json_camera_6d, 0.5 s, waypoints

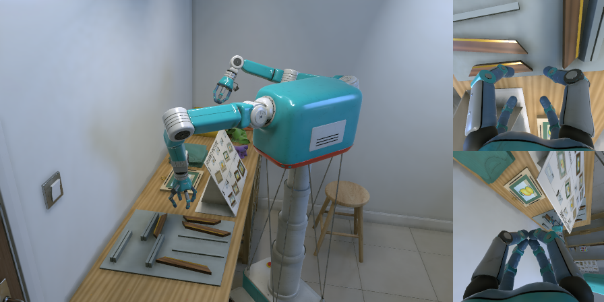R -43 -255 1987, -44 90 -1, 11 5 -99, 5, tips 0 -9 124, 9 0 123, 0 9 123, -9 0 123. L -187 224 1709, 3 90 43, -88 23 -42, 65, tips 0 40 123, 38 0 123, 0 -38 123, -38 0 123. Base. Camera 1079, 4 -89 -46
{"right": {"position": [-0.043, -0.255, 1.987], "rotation": [0.892, 0.436, 0.119, 0.110, 0.048, -0.993], "gripper": 0.005, "thumb": [0.000, -0.009, 0.124], "index": [0.009, 0.000, 0.123], "middle": [0.000, 0.009, 0.123], "ring": [-0.009, 0.000, 0.123]}, "left": {"position": [-0.187, 0.224, 1.709], "rotation": [0.482, 0.365, -0.797, -0.876, 0.234, -0.422], "gripper": 0.065, "thumb": [0.000, 0.040, 0.123], "index": [0.038, 0.000, 0.123], "middle": [0.000, -0.038, 0.123], "ring": [-0.038, 0.000, 0.123]}, "base": [0.000, 0.000, 0.000]}

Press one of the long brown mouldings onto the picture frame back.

{"right": {"position": [-0.043, -0.255, 1.987], "rotation": [0.892, 0.437, 0.119, 0.109, 0.048, -0.993], "gripper": 0.004, "thumb": [0.000, -0.009, 0.123], "index": [0.009, 0.000, 0.123], "middle": [0.000, 0.009, 0.123], "ring": [-0.009, 0.000, 0.123]}, "left": {"position": [-0.093, 0.269, 1.640], "rotation": [0.445, 0.420, -0.791, -0.894, 0.164, -0.416], "gripper": 0.057, "thumb": [0.000, 0.036, 0.123], "index": [0.035, 0.000, 0.123], "middle": [0.000, -0.035, 0.123], "ring": [-0.036, 0.000, 0.123]}, "base": [0.000, 0.000, 0.000]}
